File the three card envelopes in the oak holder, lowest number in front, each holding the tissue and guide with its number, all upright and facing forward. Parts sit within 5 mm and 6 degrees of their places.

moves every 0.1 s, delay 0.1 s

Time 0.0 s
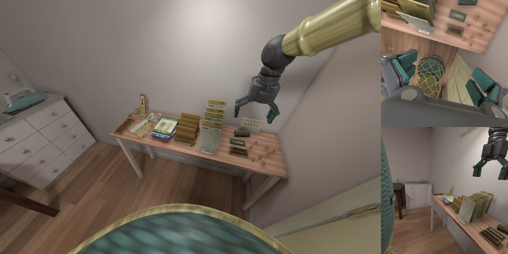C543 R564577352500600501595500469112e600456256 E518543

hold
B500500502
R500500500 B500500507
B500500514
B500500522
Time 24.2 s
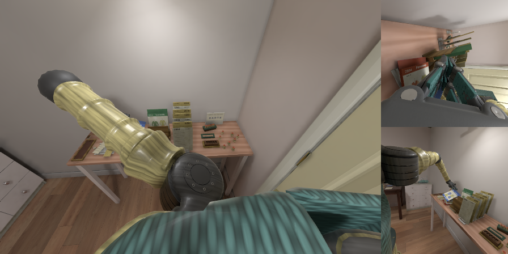C541 R390628433594534504533417455000e396537352 E415541

R508471486517508501500
R508472484517508501500
R507474483517507501500
R506475481516507501500
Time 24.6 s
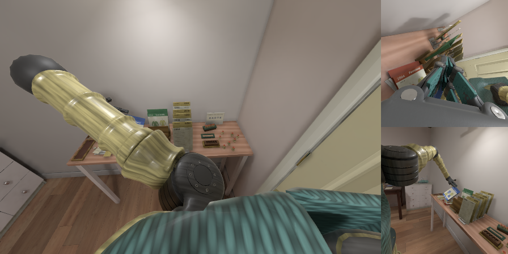C541 R393616426593535502527433431000e395526342 E415541

R506477479516508501500e499479477
R506479477517508501500e499480476
R506481476517508501500
R506482475517508501500
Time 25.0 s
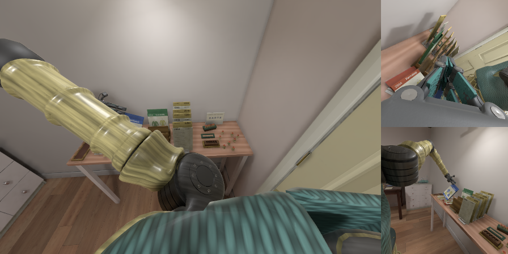C541 R396606417593537501519454413000e394516330 E415541

R508484474517507500500
R516488474516506498500
R524491477515506497500
R536496486511503495500e497495479
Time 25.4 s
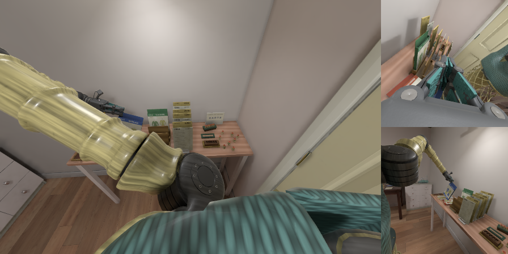C541 R402601406593536501509478403000e391512315 E415541

R546501495505500492500e498499489
R550504500502499490500e495506494
R546506501502498490500e493511496
R535508501502498490500e492515499
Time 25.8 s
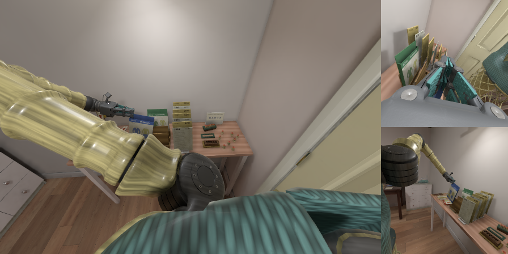C541 R422602404597524503506486401000e389513311 E415541

R523509502501499491500
R511506502500499495500
R503502501
hold
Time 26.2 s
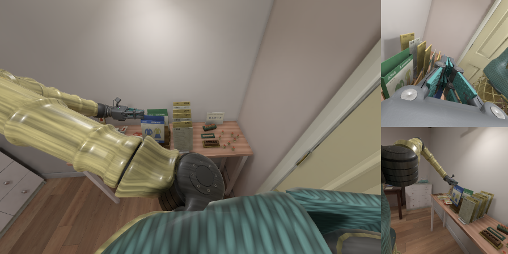C541 R431605405599514505507487401000e387518312 E415541

hold
R505506503
R509513507
R509515506
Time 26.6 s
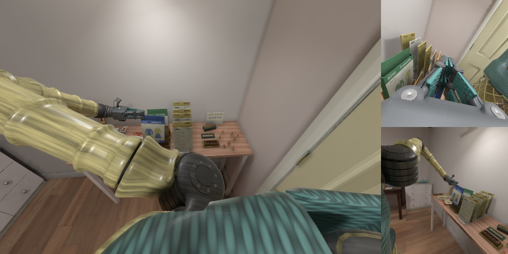C541 R432607406599515505507487401000e387520314 E415541

R507514504
R505511501
R504508500
R505507500
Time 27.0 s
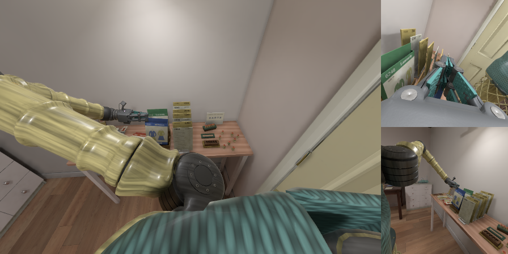C541 R435612407599514505507486401000e386523316 E415541

R506507500500500500500e500503506
R505505501
R504503501500500499500
R499503500500499496500
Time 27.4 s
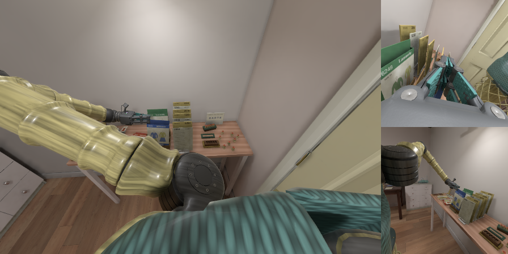C541 R437615407599515504506485401000e386524318 E415541

R494505499501499494500
R491507499501499492500
R490507500500499492500
R492509499500499493500
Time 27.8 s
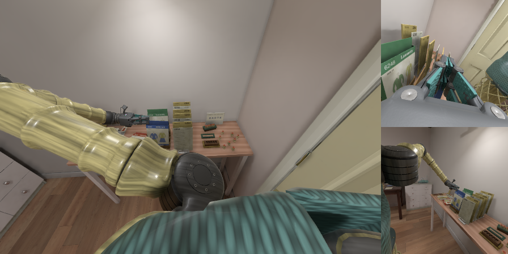C541 R433618407600508505506484402000e383532318 E415541

R494510498500499495500
R497508497
R499506498
hold
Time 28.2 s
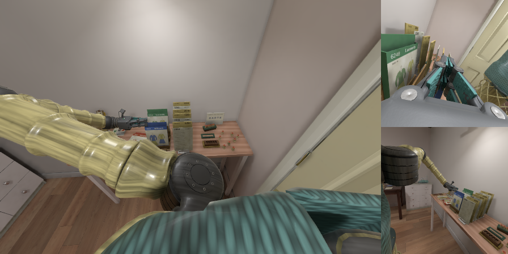C541 R431622407600503506506483402000e381537317 E415541

hold
R501500499499500500517
Re501498502
hold
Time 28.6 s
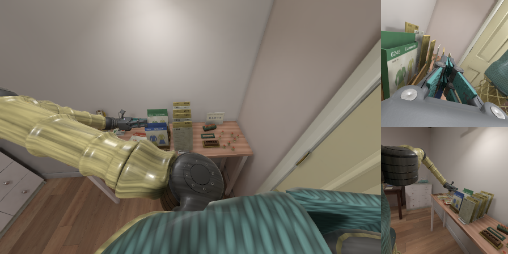C541 R431622407600503506506482402000e381537317 E415541

hold
hold
hold
R498499499
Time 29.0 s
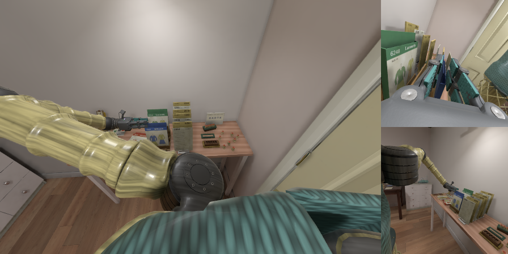C541 R431622407600503506506482402023e381537318 E415541

R488499499497497503500
R477500499493494506500e505483497
R471503502490492508500
R472508506488491509500
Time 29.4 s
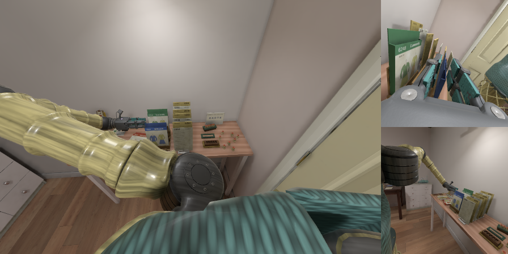C541 R424622407599510511513476404023e383531317 E415541

R476513511487491509500
R480516514487491510500
R482518515488491510500e511486519
R482517516488490510500
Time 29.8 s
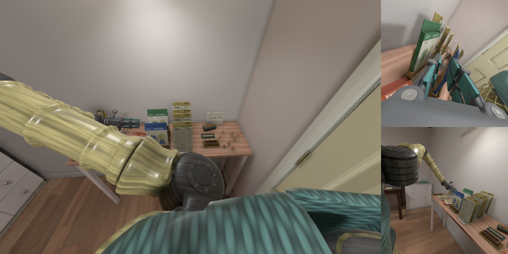C541 R413629412594527521531461413023e386526322 E415541

R483518516488490510500
R483518515488491510500
R483518516487491510500
R483518516487490510500
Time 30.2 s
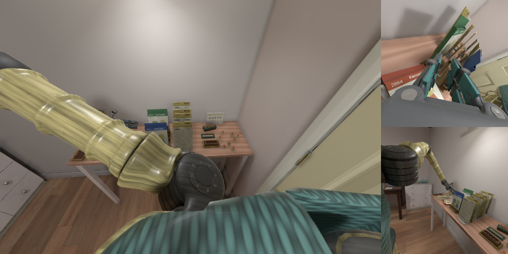C541 R404638420584547528551451429023e392522332 E415541

R483518516488490510500
R483518515488491510500e518492529
R483517515488491510500
R483518515488491511500
